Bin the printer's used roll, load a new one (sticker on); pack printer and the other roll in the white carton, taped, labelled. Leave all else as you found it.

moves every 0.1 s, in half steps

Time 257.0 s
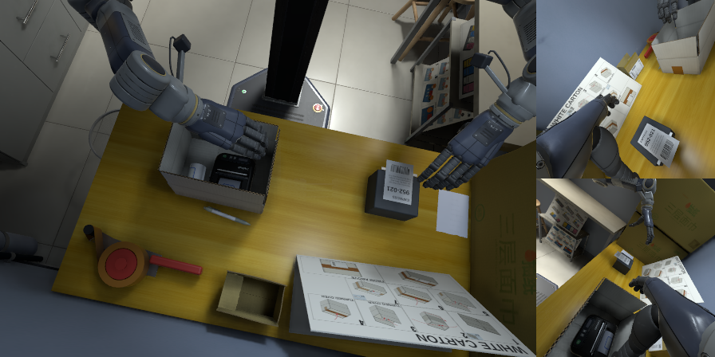C573 R491661324508599506598493480096t515476616i521618617m504618619r488619614l473613596e423638385 L604660315500600500567500574096t514535609i521372608m504371610r487378610l468384593e655632400

Ri500501499m500501499r500501500 Lt501501498i500500501m500501500r501493497l502493493
R496498500500510500500t500497498i500503498m500504497r500503498l499504497 L476498493t501496504i500505504m500505504r500502503l502502502
R490496499498526500500 L439496481498502502500i500506505
R484496497498534500500 L416496475496504502500t500495504i500506504m500505504
R482496497498536500500i500501499l499503497 L410494473496504502500i500501500m500499500e484486431
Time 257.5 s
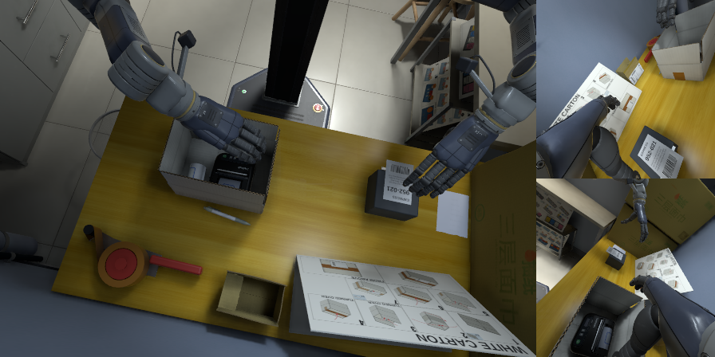C573 R489660323509600504593493465096t515473614i521620615m504621616r488622612l472616594e421639388 L594660311499600499568502574096t515532611i521376612m504375613r488376610l471380589e653632392

R484496497498536500500 L410494473496504502500t500497502i500502501m500501500e482482431
R486496497498536502500 L410496473496504502500t500499501i500500501m500501501e476486427
R488496497498536502500 L412496473496504502500t500500499i500500501m500502501e468490424
R486496497498536500500 L412494473496504502500t500496503i500503502m500503502e466492428
R486496497498536500500e485492521 L412494473496504504500t500499501i500501501m500499500e460490430
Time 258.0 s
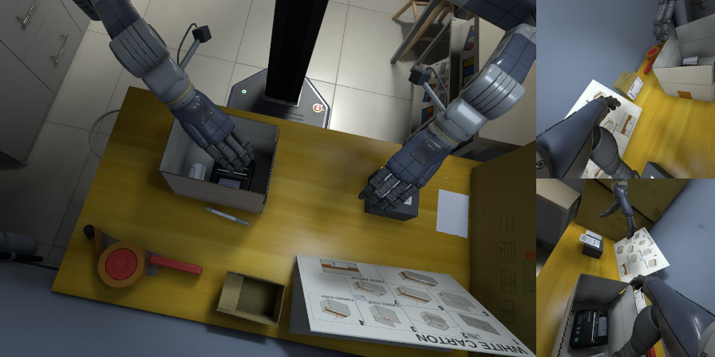C573 R485659321508600499576493435096t515473614i521621614m504622616r488622612l472616593e417639395 L569659303497600497571504571096t515529612i521377613m504377614r487376610l471380589e646628372

R486496499498536502500 L412496473496504504500t500495503i500503501m500501500
R486494499496536502500 L412496473496504502500t500493503i500504502m500501500
R486496497496536500500 L412496473496504502500t500502498i500499499m500500501
R486496497498536500500 L414494473498504502500e440488437
R488496497498536500500 L414494473496504504500t500506497m500499500e443486445
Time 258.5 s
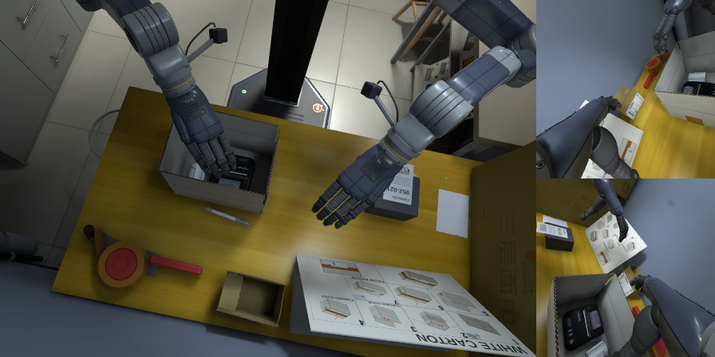C573 R481659319506600494549492413096t515473614i521621614m504622616r488622612l472616593e414637398 L545658294495600495573507568096t514527614i521379614m504377615r487376610l471380589e632625354

R488496497498536502500 L412496473496504504500
R488496497498536502500 L414496473496504502500
R488496497498536502500e501486490 L437494481496502502500
R488496497498536500500e501488490 L474496493
R490494499498536500500e505486484 L498498502
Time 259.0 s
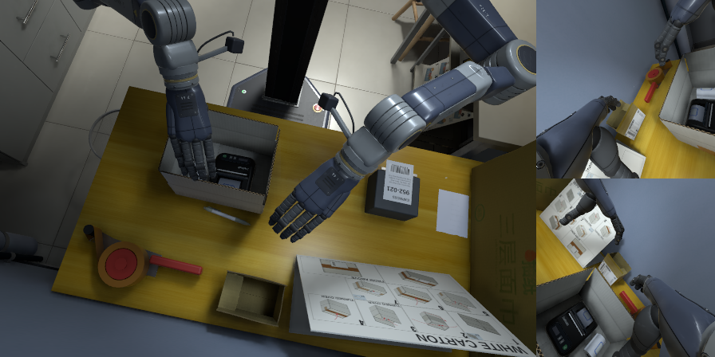C573 R477658317503600491517490402096t515473614i521621614m504622616r488622612l472616593e414634397 L526657288493599493575510566096t515529613i521378613m504377614r487376610l471380589e619623344

R490494499498536502500
R490496497498536502500
R488498495498536502500
R490498497500526500500
R496498500500512500500
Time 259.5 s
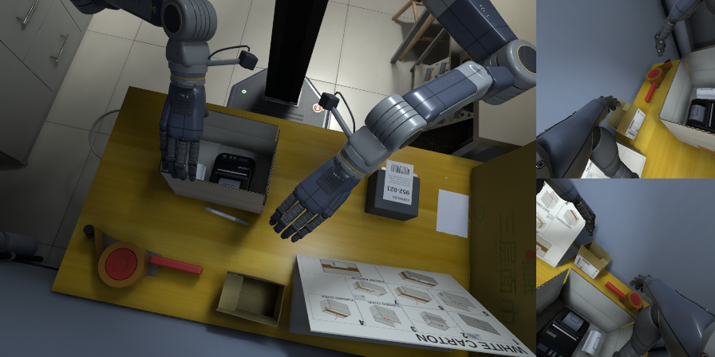C573 R473657316499599489485489402096t515473614i521621614m504622616r488622612l472616593e416632392 L527657288492599493575511566096t515529613i521378613m504377614r487376610l471380589e619623344

hold
hold
R500498502
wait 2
L502500502
R502498502
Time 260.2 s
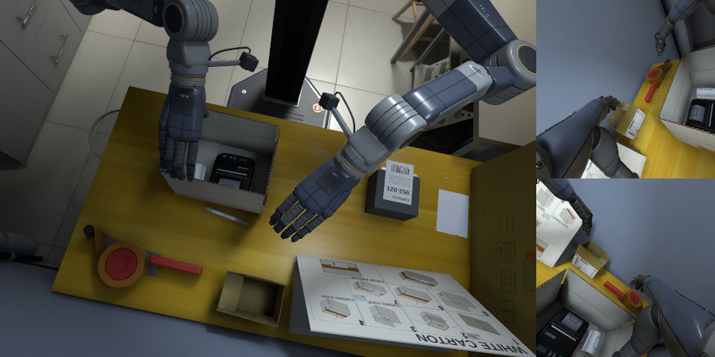C573 R473657316498599489484489402096t515473614i521621614m504622616r488622612l472616593e416632391 L527657288492599493575511566096t515529613i521378613m504377614r487376610l471380589e619623344

hold
hold
hold
B499496503
B498486509
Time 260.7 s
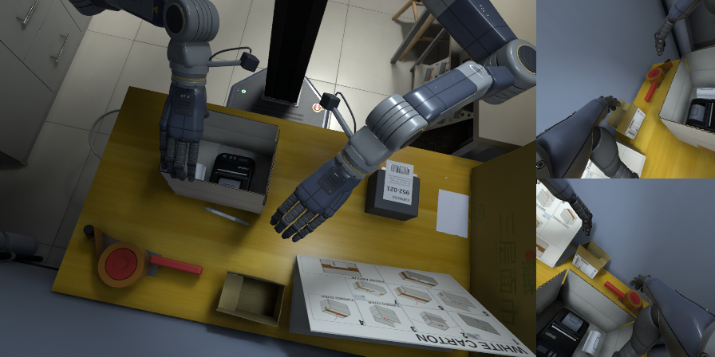C573 R474657316498599489484489402096t515473614i521621614m504622616r488622612l472616593e416632391 L527658288492599493574511566096t515529613i521378613m504377614r487376610l471380589e619624345

B496473518
L492496504 B494461526
B493451532
B492444536
B492441539
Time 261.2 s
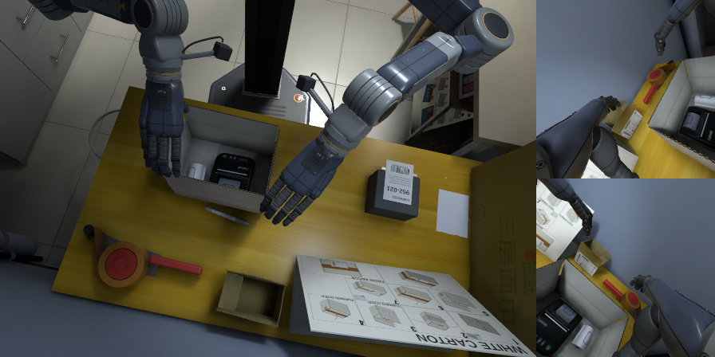C573 R465657318500599489494489401096t515473614i521621614m504622616r488622612l472616593e400632387 L521657296493599492567511573096t515529613i521378613m504377614r487376610l471380589e607623361

B492441540
B492444538
B493450533
R502498502 B494459527
B496471519
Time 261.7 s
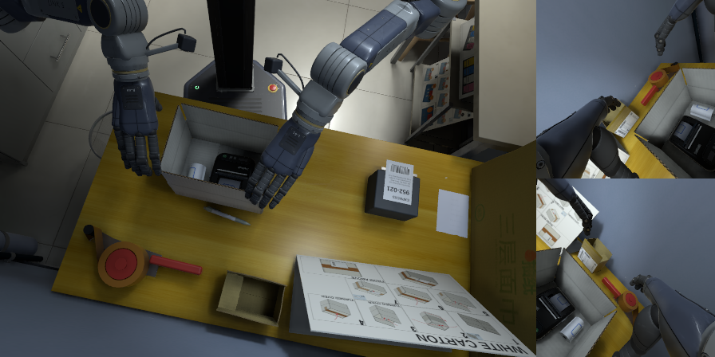C573 R452657318502599489508489401096t515473614i521621614m504622616r488622612l472616593e381632378 L511657304495599491556510582096t515529613i521378613m504377614r487376610l471380589e589624380

B497484511
hold
hold
hold
hold
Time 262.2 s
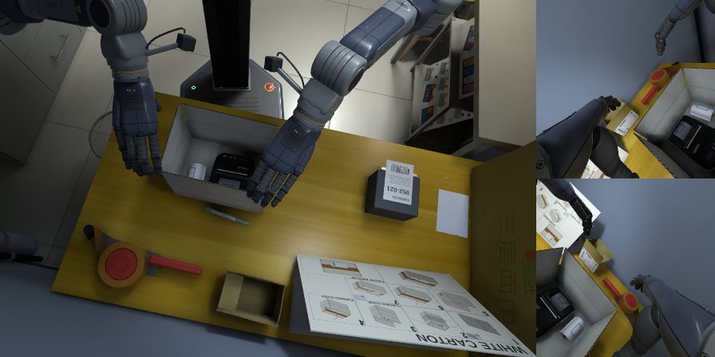C573 R453657318501599489510489401096t515473614i521621614m504622616r488622612l472616593e378632376 L512658305494599491555511583096t515529613i521378613m504377614r487376610l471380589e587624383

hold
hold
hold
hold
R500538502 L500538502
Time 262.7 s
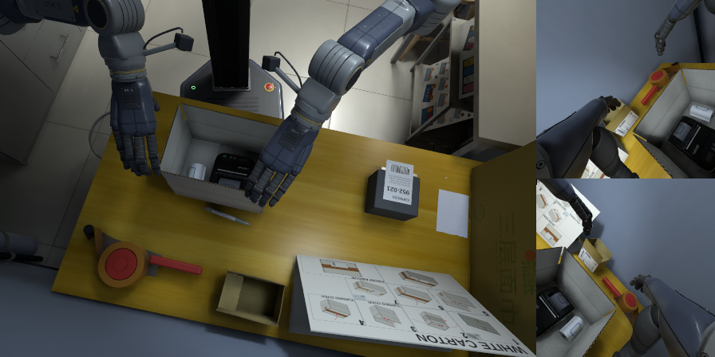C573 R453658318501599489509489401096t515473614i521621614m504622616r488622612l472616593e378632377 L512658305494599491555511583096t515529613i521378613m504377614r487376610l471380589e586623383

R498572502 L498570502500502500500
R498554502 L496552502
R500516502
R500500504 L500500504
hold
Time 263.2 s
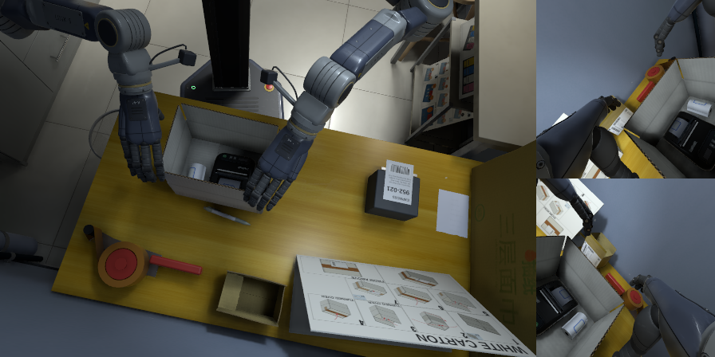C573 R452667318501599489509489401096t515473614i521621614m504622616r488622612l472616593e378638379 L511667305494599491556511582096t515529613i521378613m504377614r487376611l471380589e586630384

hold
hold
R500522500e500504502 L500524500500500502500e498508500
R500548500500502502500e500520508 L500548498
R500566500e503532514 L502564500
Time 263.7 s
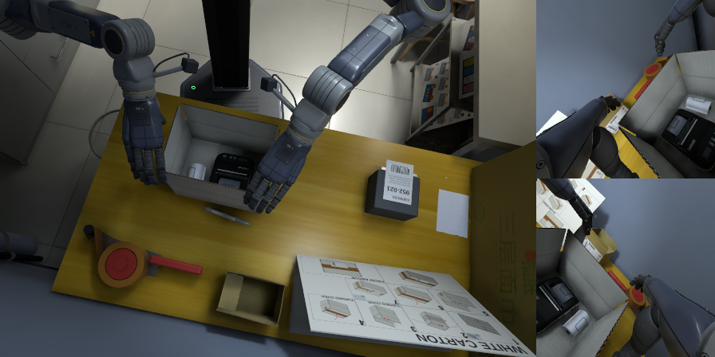C573 R452674318500599489509489401096t515473614i521621614m504622616r488622612l472616593e378640380 L511674304493599491556511582096t515529613i521378613m504377614r487376611l471380589e586632384

R502570500500502500500t500503502i500497503m500497503r500497502l500499500e505536516 L498568502500500500500
R508544500498510500500t500504502i500499501m500499501e516526499 L486544507
R514512501498520500500t500503501i500497502m500497502e527512478 L474512507
R516496501500526500500t500504502i500497501m500498500 L468500510
R516496499500524500500t501508504i500495503m500497501 L470498510
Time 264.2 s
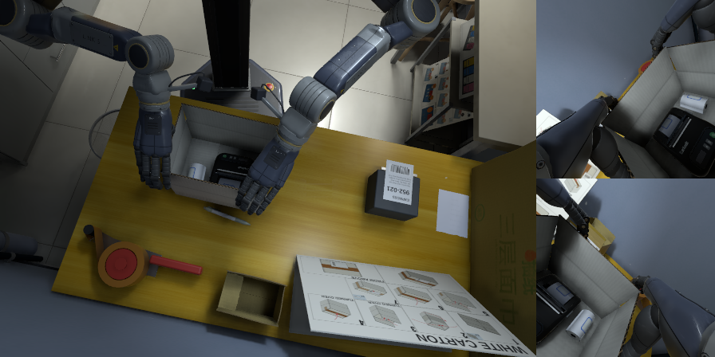C573 R455682318499599489493489401096t512477616i521617617m504618618r488619614l473613596e383646378 L506682306494599491556511582096t514529613i521378613m504377614r487376611l471380589e583637384

R512496499498514500500t502512505i499493503m500496501 L480498507
R504496500498506500500t505498499i500501499m500500501
R502498500m500501500 Lt502500500
Rt508493497i500505498 Lt503501499
Rt508495498 L496498504
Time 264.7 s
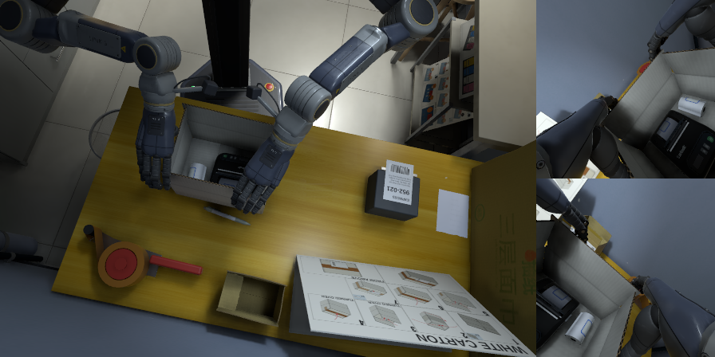C573 R455682317498599488489488401096t512476616i521618617m504618618r488619614l473613596e386647376 L504683306494599491556511582096t513531612i521378613m504377614r487376611l471380589e582637383

R510498501498510500500t508496498 L488498507t504500500
R514498501498520500500t508497499 L476500507498500502500
R518500499496524498500t509499499 L470500510496500502500t505499501
R520502499494524500500t511499499i500501499m500501499r500501499l499503497 L470500510494498504500t507499501i500499499m500499499r500499499l500499500
R516506501486520503500t513499499 L474508509488498509500t509499501
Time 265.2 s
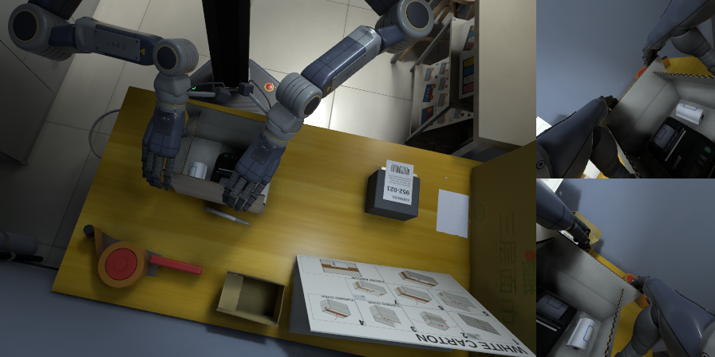C573 R459682317495599485473484405096t511475615i521618616m504618618r488619614l473613596e393648372 L499683307491599488557515581096t510531611i521377613m504376614r487376610l471379589e581639382

R512514501478514505500t512496498i500502498m500503498r500503498l499505495e523504489 L480514509483498513500t510501500i500497498m500497498r500497498l500498498
R504522504472504508500t511495497 L496520506479498515500t511501499
R496526504470494510500t509493496i500504497m500504497r500504498l499504497 L510526503477500517500t510501498i500496497m500497497r500496497l499496496
R490526509472482508500t504495496i500503498l499504497 L522528501479500517500t507501498r500498498
R486524509476476505500t502496497l499504496 L528526498481500513500t503501497e519532545
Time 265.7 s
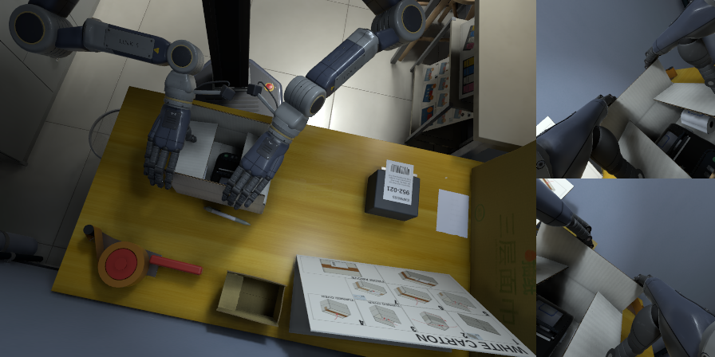C573 R458687317492592461480460411096t525468611i521622613m504623614r488624611l472617593e391650374 L499687307478593470553537576096t523534609i521372609m504373611r487372607l470378587e584650392

R488518509486484505500t497499499l499503497 L514522503486512509500t500501498e523484515
R494514504t492503502i500499501m500499501r500499500l500502498 L501516510494524504500t496501499e525434483
Rt489504502i500498501 L498514508496524502500t492501500i501502501r500505504l501503504
R496510502t489505504i500497502r500494504l500497503 L498514508496522500500t491498502i502504503m500501501e509432475
R496510504500498502500t491506503m500499500 L499514510496520498500
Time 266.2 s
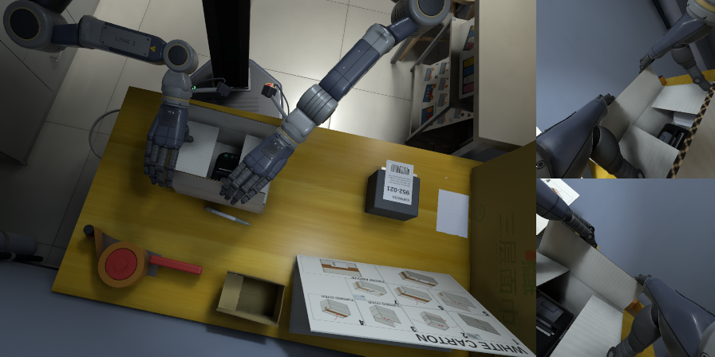C573 R458688317493590458483457411096t522468611i521622613m504622615r488622612l472618592e388650377 L499688309469591472563541566096t522535608i518370607m504373610r487375610l471380589e589635389

R496512504502498502500t493505503 L493514514494524498500
R496514506504498504500i500497501l500498501 L489514519496528498500e491570525
R496514506504496504500t494503502 L489516517496528498500e487568521
R496514506504496502500 L489518517498526498500
R494514506504498502500 L487518519498526496500
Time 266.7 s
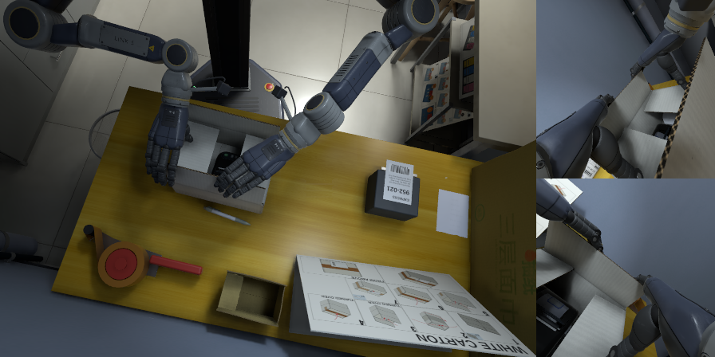C573 R458689319495593463483462409096t520474615i521619614m504621615r488618615l472614595e388650377 L497688311465591479575541552096t520533609i516369606m503373611r487377611l471381590e587643391

R494512506504498502500t495500500 L487520519498526494500
R496512508504496502500t496501501i500498502m500498502r500498501l500499502 L487520517500526492500
R497510510t496502501i500497502m500497502r500498502 L487522517500524492500
R497508510500498502500t496503501i500496502m500497502r500497502l500498502 L489522517499524490500t496499501
R497508510500498504500t496505502i500496503m500496502r500497502l500497502 L489522517501524488500
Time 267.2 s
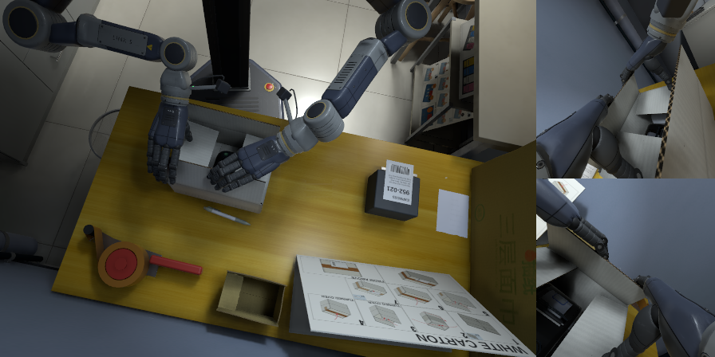C573 R458689320495594466484466407096t520479617i521616616m504619617r488616617l472613596e387650377 L495689314466593486584537541096t519533609i516369606m503373611r487377611l471381590e584645389

R496508508t496505502i500496503m500496502l500497502 L489524515501522488500
R498508508t496505502i500496503r500498501 L493524514499520488500
R498508508498498502500t495506502i500495502m500496502r500498501l500498502 L493524514499518488500
R496510508498496502500t495506502i500496502m500497502r500497502l500498502 L495524510501516488500i504505504e487488483
R496512508t496508503i500495502m500496502r500497502l500497502 L495524510501516488500
